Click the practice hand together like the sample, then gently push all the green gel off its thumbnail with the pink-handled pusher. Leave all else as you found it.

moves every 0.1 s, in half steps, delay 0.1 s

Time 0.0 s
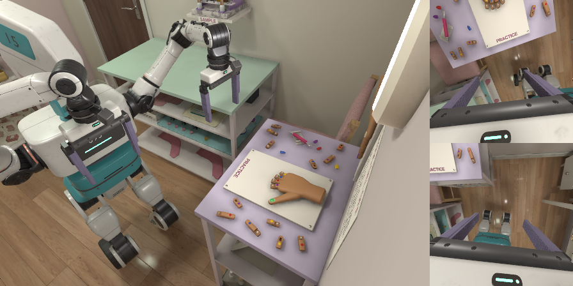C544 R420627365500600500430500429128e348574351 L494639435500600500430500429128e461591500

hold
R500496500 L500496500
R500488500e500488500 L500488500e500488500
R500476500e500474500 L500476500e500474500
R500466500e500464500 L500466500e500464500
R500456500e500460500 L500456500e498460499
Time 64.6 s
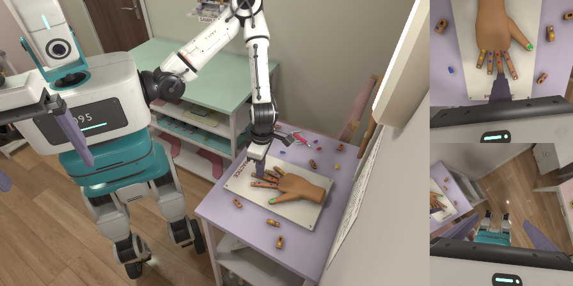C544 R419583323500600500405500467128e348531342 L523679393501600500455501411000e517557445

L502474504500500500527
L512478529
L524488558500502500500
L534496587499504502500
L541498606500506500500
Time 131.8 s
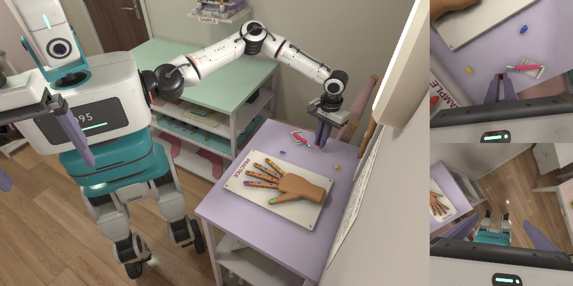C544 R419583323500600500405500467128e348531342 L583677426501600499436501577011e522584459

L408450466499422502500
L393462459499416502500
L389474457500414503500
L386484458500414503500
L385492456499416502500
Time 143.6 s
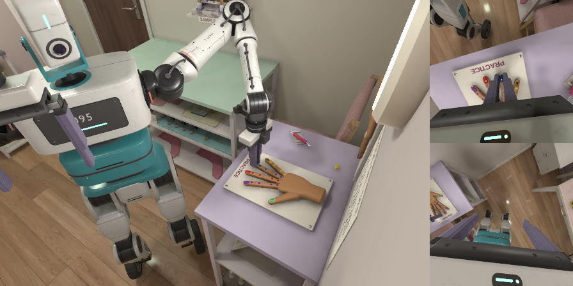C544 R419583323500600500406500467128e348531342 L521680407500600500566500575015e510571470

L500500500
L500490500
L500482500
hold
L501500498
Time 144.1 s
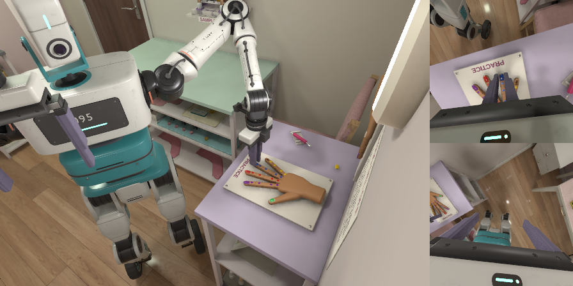C544 R419583323500600500405500467128e348531342 L521677407500600500566500575016e509570470

hold
L501502498500500500484
L500500500
hold
hold
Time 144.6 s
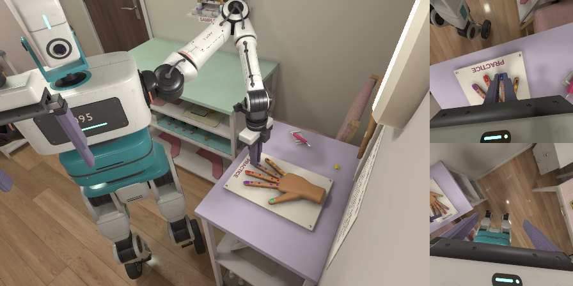C544 R419583323500600500405500467128e348531342 L521678407500600500566500575000e509571470

hold
hold
L500504500
L500514500
L500522500
L500526500
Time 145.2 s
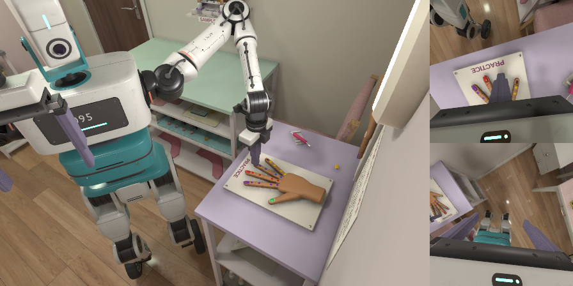C544 R419583323500600500406500467128e348531342 L521679407500600500566500575000e510571470

L500530500
hold
hold
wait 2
L500514500
L500498500
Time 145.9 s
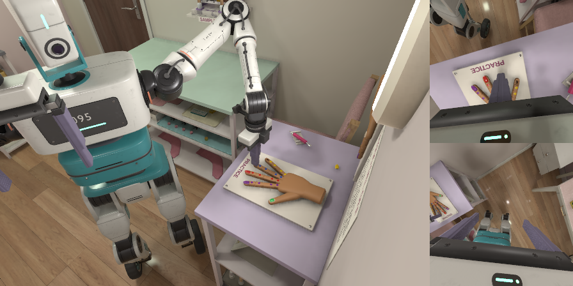C544 R418583323500600500405500467128e348531342 L521679407502600500566499575000e510571469

L500486500
L506474500500500500532
L537478497495496493500e490500512
L576490497492492485500
L613496494489488480500
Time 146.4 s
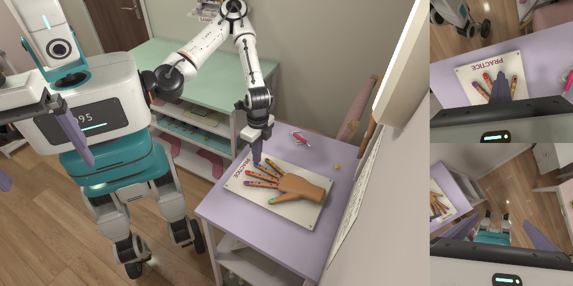C544 R418583323500600500406500467128e348531342 L524675407502600499565499576000e508570471

L636498492485484474500
L647500492484484473500
L648504493482486472500e516526493
L647508492481486470500e521532491
L644510492481484470500e526532485
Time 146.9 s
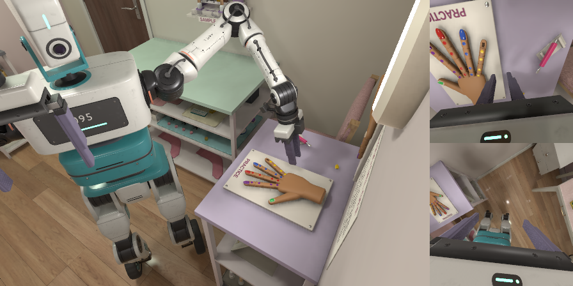C544 R419583323500600500405500467128e348531342 L560675405525596487554497584032e510574471

L626512492484486476500
L602514492486490480500
L572514496489494485500
L544510498493496489500
L520506498
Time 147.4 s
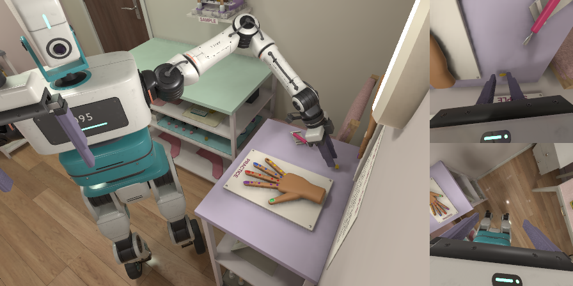C544 R419583323500600500405500467128e348531342 L591679403545587478544500590032e517581466

hold
L500500500498498499500
L500500500
hold
L501502498
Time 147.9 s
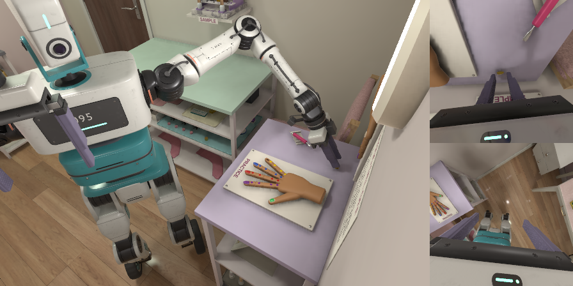C544 R419583323500600500405500467128e348531342 L593679403548585477543500590032e517582465

L508512494500496500500
L515522489500492500500
L512520492500492500500
L508512497
hold
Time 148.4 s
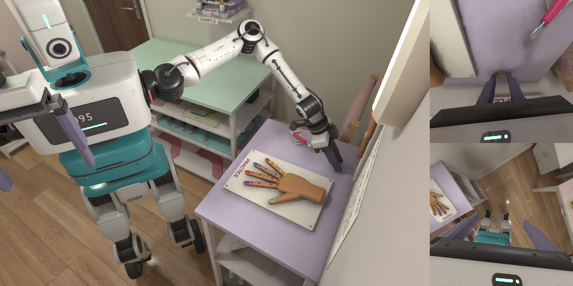C544 R419583323500600500405500467128e348531342 L596683401549585479539500592032e520584462

L500502500
L500502500500500500486
hold
hold
hold
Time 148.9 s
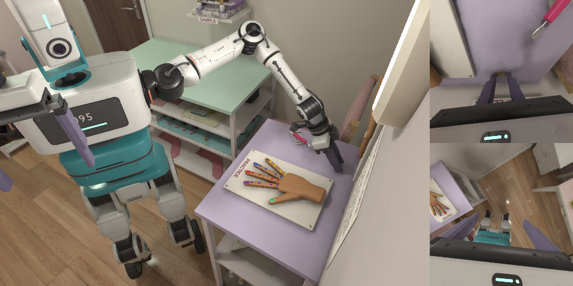C544 R419583323500600500405500467128e348531342 L596683401549585479538500592032e520585461

hold
hold
L500498500
L500486500500500500497
L494472500500500500497
L472474499500498500497
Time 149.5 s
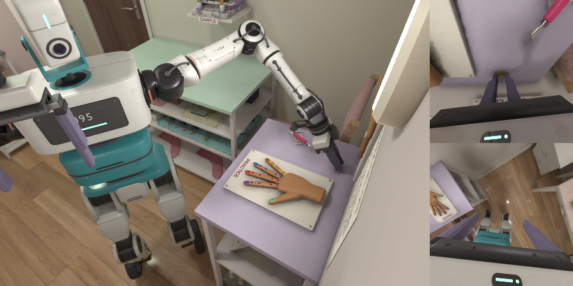C544 R419583323500600500405500467128e348531342 L596682401549585479538500592021e520584462

L445482500500494500497e479486524
L418486498500490500500e473488532
L399488498500488500500e471484531
L391492498500488500500e474488528
L391496498500488500500e479496521
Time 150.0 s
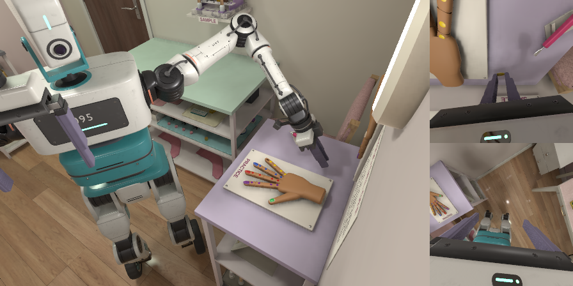C544 R419583323500600500405500467128e348531342 L579677401550585483532500595021e514580469

L405500497500488500500e488502514
L422506499500490503500e495504506
L446508498500494503500
L466506500
L483504498
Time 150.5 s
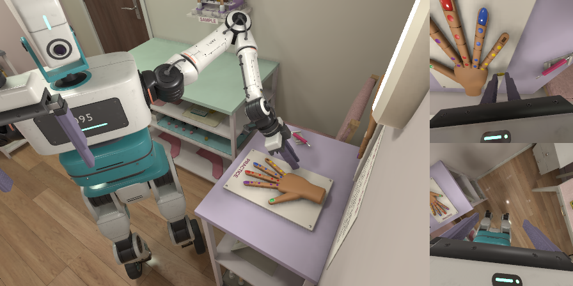C544 R419583323500600500405500467128e348531342 L555677401552585487523500597021e511580473

hold
hold
hold
L500510500500498500500
L500518500
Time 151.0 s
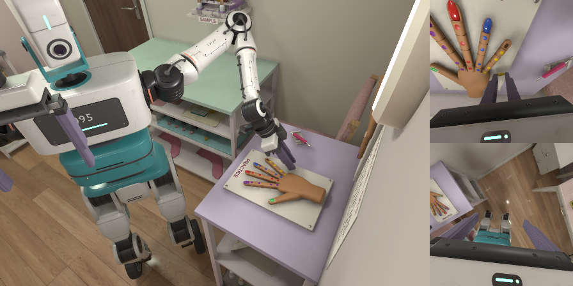C544 R419583323500600500406500467128e348531342 L553677401552585488523500597021e511580472

L500516500
L500508500500498500508
L500504500
hold
hold
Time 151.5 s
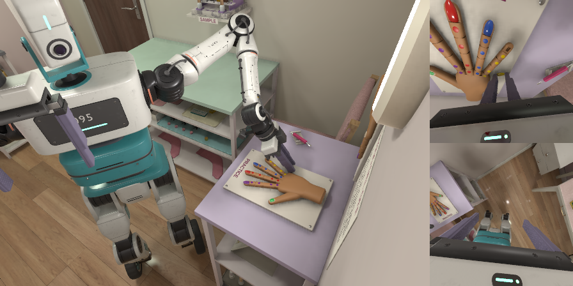C544 R419583323500600500406500467128e348531342 L553680401552585489521500598021e513581471

hold
hold
L497498500
L490484502
L485470505500498500494
L496472505496486502500
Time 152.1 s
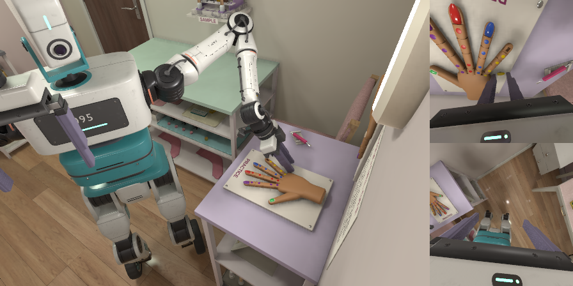C544 R419583323500600500405500467128e348531342 L552678401552585489521500598029e512581471

L509484502490470505500e502514504
L511494502484448507500e513526498
L509500505478432510500e519528487
L505502504477426515500e520526486
L500504503477424520500
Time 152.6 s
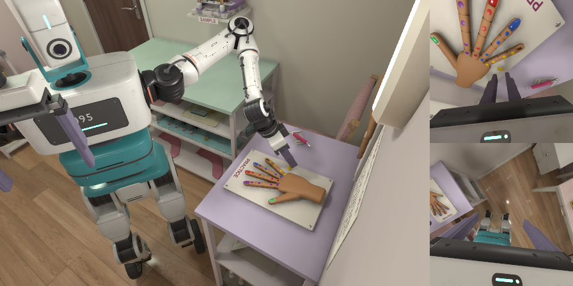C544 R419583323500600500405500467128e348531342 L553675402548588499477514596023e513584472

L497506503479426524500
L497506503479428527500
L496506502480428530500e508522494
L494506498480430533500
L493508496483442533500
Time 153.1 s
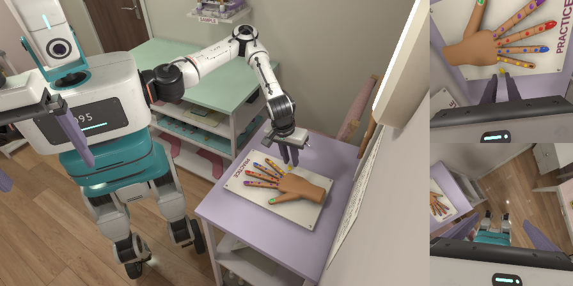C544 R419583323500600500405500467128e348531342 L552677403522597506417515554023e516589468

L494506498487454528500
L496504499492468519500
L497504500494480513500
L498502499498490506500
hold
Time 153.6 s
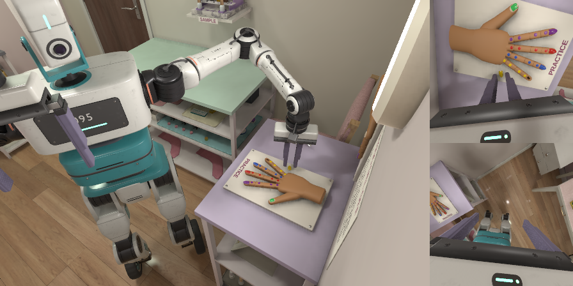C544 R419583323500600500406500467128e348531342 L551678402500600500402500522023e518591467

hold
hold
L500512500499500502500
L500522500
L502520501
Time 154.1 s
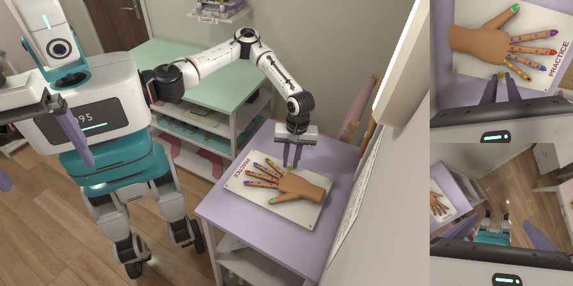C544 R419583323500600500405500467128e348531342 L551680402500600500402500521023e518591467

L500510500500500500487
L500504500
hold
hold
hold
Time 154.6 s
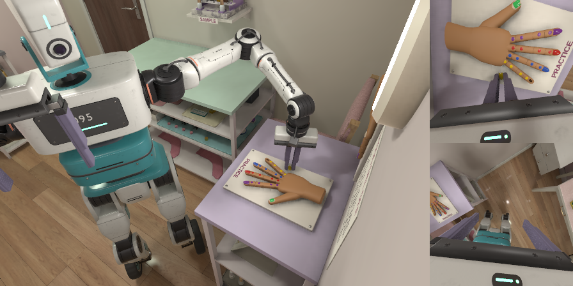C544 R419583323500600500406500467128e348531342 L551682402499600500402500521012e518592466

hold
L500498500500500500497
L500486500
L496472502500498500500
L484468510500480500500
L469470518500458500500
L446476530500440500500e465492538
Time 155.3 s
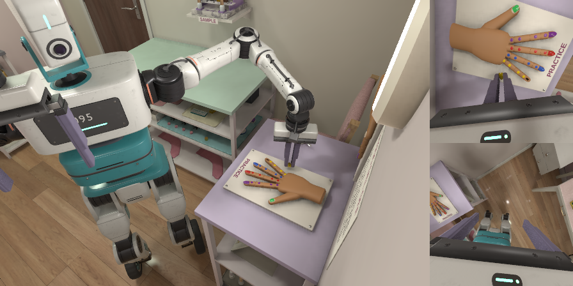C544 R419583323500600500405500467128e348531342 L550677403500600500401500515011e517591468

L432484536500428500500e455490546
L435500536500432500500e458490540
L447514528502442501500e468490531
L466518518500458503500
L482516511500474503500
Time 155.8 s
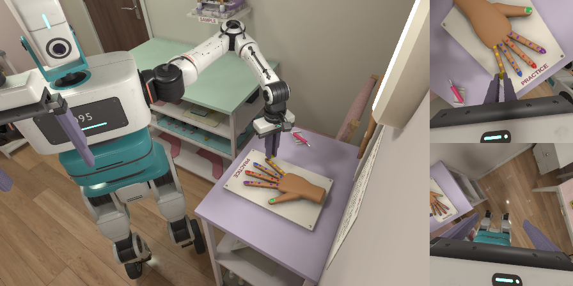C544 R419583323500600500406500467128e348530342 L534675411501600500409500458011e506588479

L490510505
L497502500500498500500
L500500500
hold
hold
L500506500500498500500
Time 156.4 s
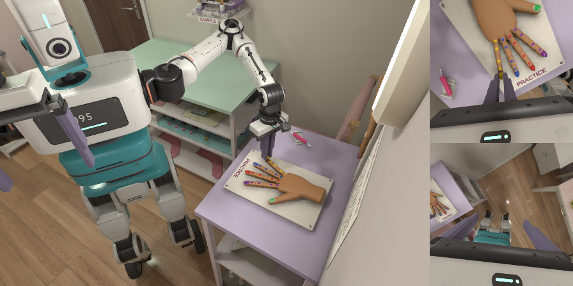C544 R419583323500600500405500467128e348530342 L532677413500600500415500447011e505587480

L501510498
L503510500
L503508500
L500508500
L498506499
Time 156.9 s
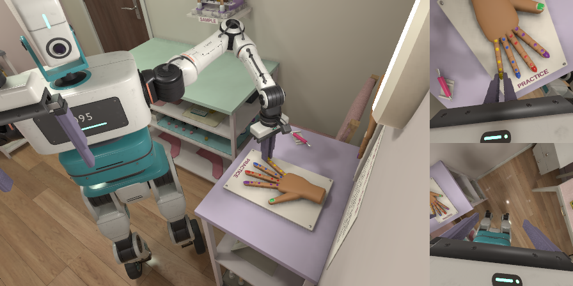C544 R419583323500600500405500467128e348530342 L532679413500600500415500447011e506587479

L500504500
hold
hold
L500502500500500500505
hold
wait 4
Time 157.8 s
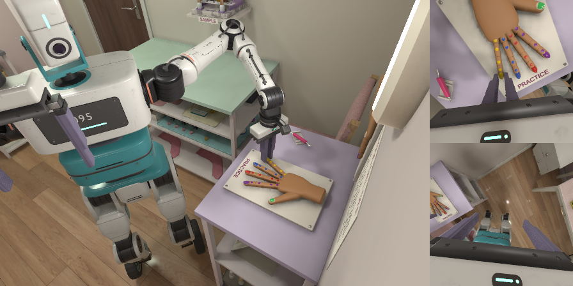C544 R419583323500600500405500467128e348530342 L532680413500600500415500447016e506587479

L500494500
L500484500
L500484500
L501494498
L501502498
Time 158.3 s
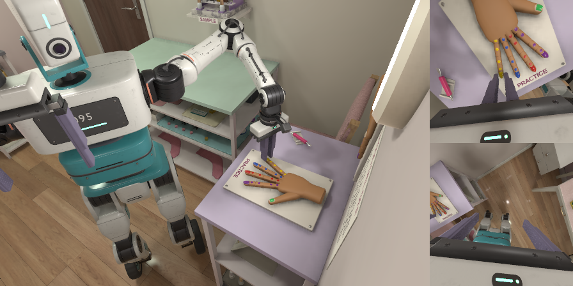C544 R419583323500600500405500467128e348530342 L532677413500600500415500447016e505587479

hold
hold
L500500500500500500484
hold
hold
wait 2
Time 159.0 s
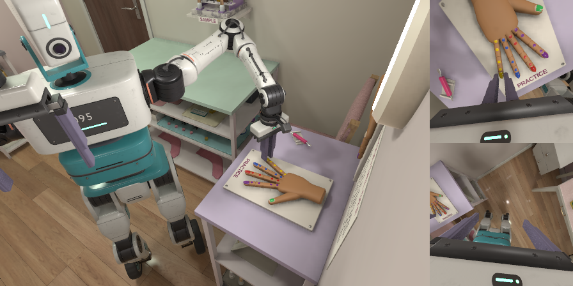C544 R419583323500600500405500467128e348530342 L532678413500600500415500447006e506587479

hold
L500502500
L500510500
L500518500
L500522500
L502530501
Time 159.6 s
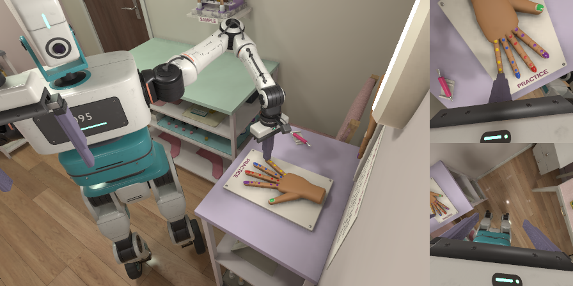C544 R418583323500600500406500467128e348530342 L532679413500600500416500447000e506587479

L502532501
hold
hold
L502514501e503508497
L502498501e497508503
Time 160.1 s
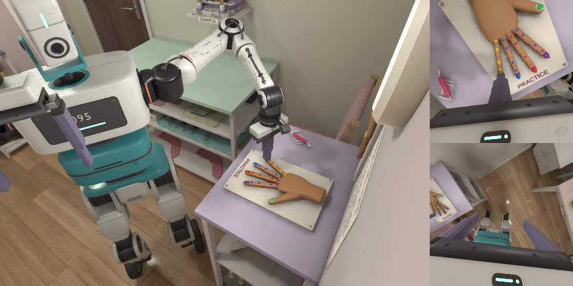C544 R418583323500600500405500467128e348530342 L532679412501600499415500447000e506587479

L500486500
L502474501500496500520
L506470505498476499500
L516474509494452498500
L528478516491428498500e475502520
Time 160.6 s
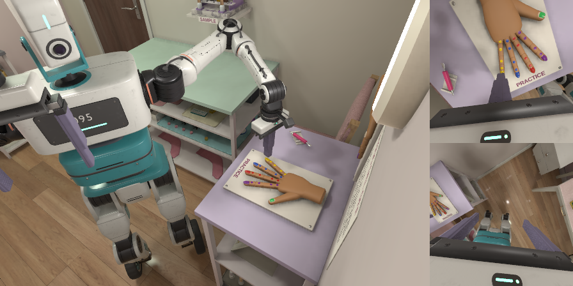C544 R419583323500600500406500467128e348531342 L533674413501600499423500436000e504587480

L539478523490412499500e473506522
L542482525489406501500e473500519
L545488528489406501500e476498516
L545492528487406502500e479506516
L545494528483406504500
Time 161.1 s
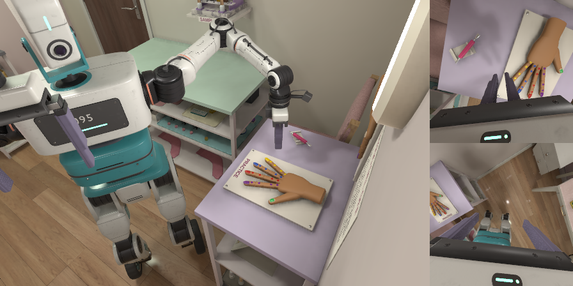C544 R419583323500600500406500467128e348531342 L544669420505599491496491401020e497588485

L546498529484406507500
L546500529484406507500
L545502528482406508500e489510507
L545506528482406511500e492514506
L545508528481408513500
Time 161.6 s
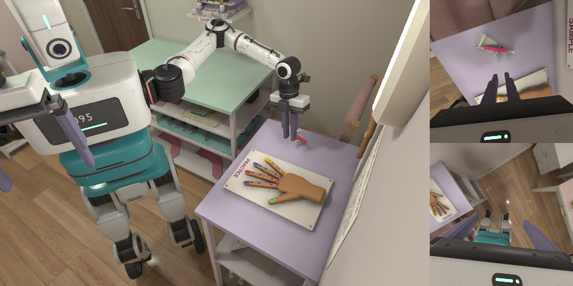C544 R419583323500600500405500467128e348531342 L557669427510598481576480438020e493589488

L543512526480408514500
L543516526479408516500
L542520525477412517500
L533524520479422516500e503516500
L524524512484436513500e503516500
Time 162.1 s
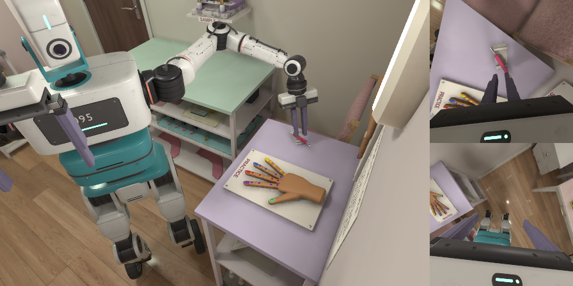C544 R419583323500600500406500467128e348531342 L569673435515595473597491521020e494591488

L515520507489456509500
L507514504492472506500
L502508501497486503500
L500502500500496500500
hold
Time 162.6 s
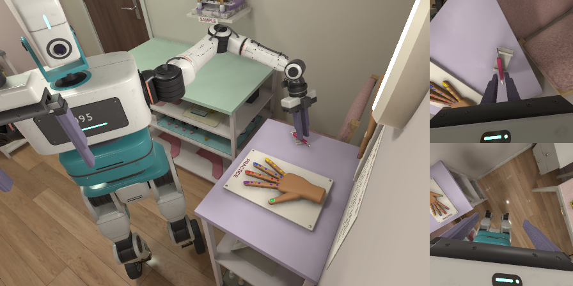C544 R419583323500600500405500467128e348531342 L571677436517594470587500550020e494594488

hold
L503512497500502500500
L505522494
L504520493
L504512495500500500480
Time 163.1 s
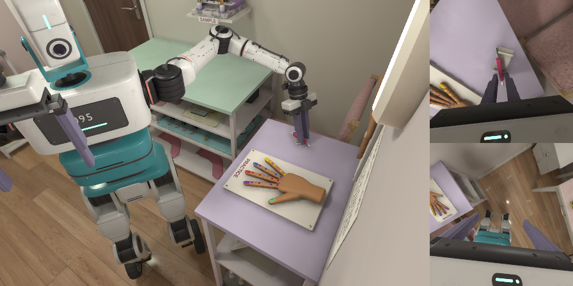C544 R419583323500600500405500467128e348531342 L572680435517594470587500549020e495595487

L501506498
hold
hold
hold
hold
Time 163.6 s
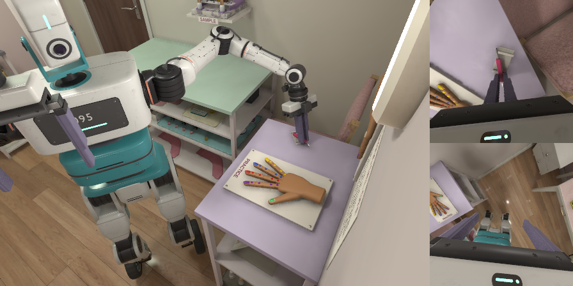C544 R419583323500600500405500467128e348531342 L572681435517594470587500549011e496595487

L500498500
L500486500
L498470496501504498500
L490456478502522491500
L478450455505544485500
L463452423511566481500e501490498
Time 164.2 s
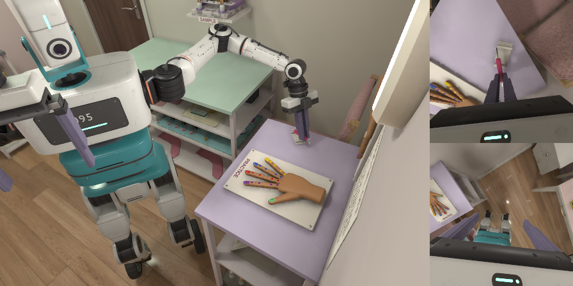C544 R419583323500600500406500467128e348531342 L571674432518593469592495539011e495593487

L451458397518580476500e518492489
L444468384522586474500
L443478382526586475500
L443488385532582478500
L443494385537580479500e587498420
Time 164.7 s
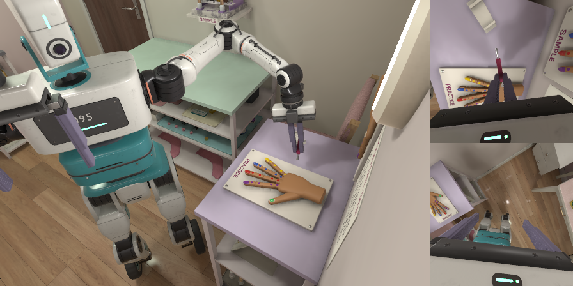C544 R419583323500600500405500467128e348531342 L556665403517595476589474461011e502589483

L444500387541578480500e598518395
L446506391545576481500
L454514406543564484500
L464520425536550486500
L478522449526536491500
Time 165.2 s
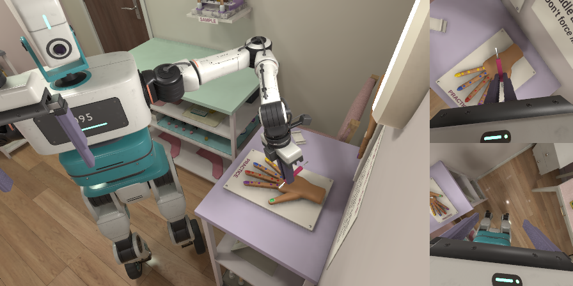C544 R419583323500600500405500467128e348531342 L542667373527596503534493406011e529596446

L487522473517522496500
L493514489507510498500
hold
hold
hold
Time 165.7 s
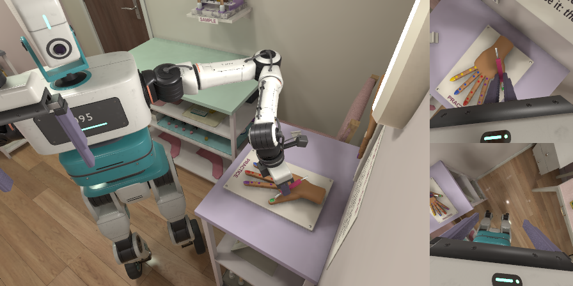C544 R419583323500600500406500467128e348531342 L540670369530595507524500403011e531599438

L502502501500498500500
L503504500
L500514500
L497522500
L491516498
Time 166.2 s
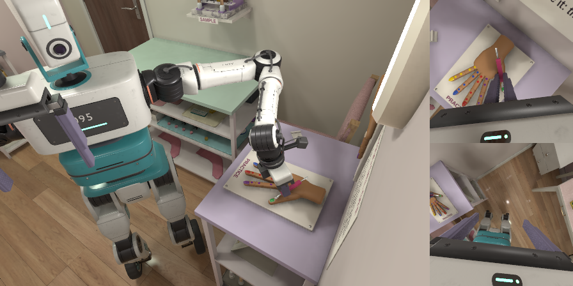C544 R419583323500600500405500467128e348531342 L540672369530595507525500403011e531599438

L484504494
L477504493
L478506495
L500500500
L523494507
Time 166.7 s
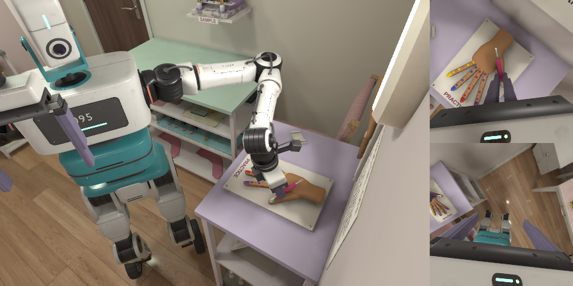C544 R419583323500600500405500467128e348531342 L536673368530595507525499403011e532600436

L526498507
L513506503
L496506499501500498500
L484502497
L477504493
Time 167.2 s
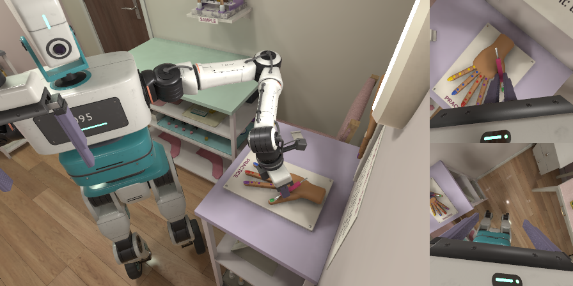C544 R419583323500600500405500467128e348531342 L539673369530595508525500403011e531600438

L478506495
L499500502
L522494505
L525498505
L513506503
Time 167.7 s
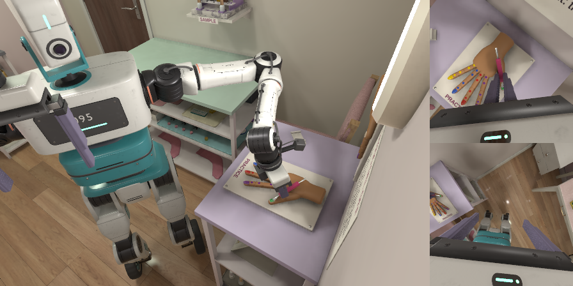C544 R419583323500600500406500467128e348531342 L539672369530595508525500403011e531600437

L496506499
L483502496
L475504495
L478504495
L500500500
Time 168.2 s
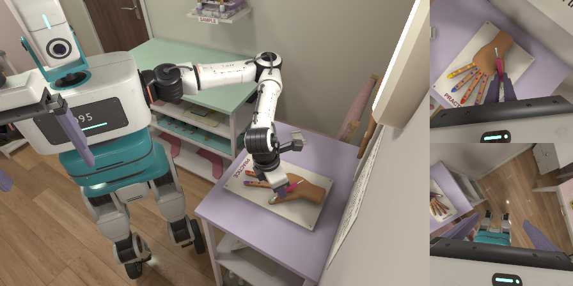C544 R419583323500600500405500467128e348531342 L537673368530595507525500403011e531600436

L522494505
L523498507
L513506503
L497506500
L483502496
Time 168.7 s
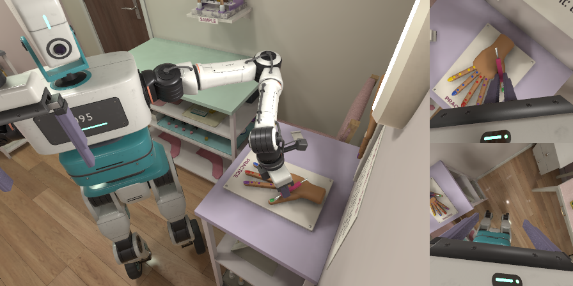C544 R419583323500600500406500467128e348531342 L540673369530595508525500403011e531600437

L475504492
L478504495
L500500500
L522494505
L526498507
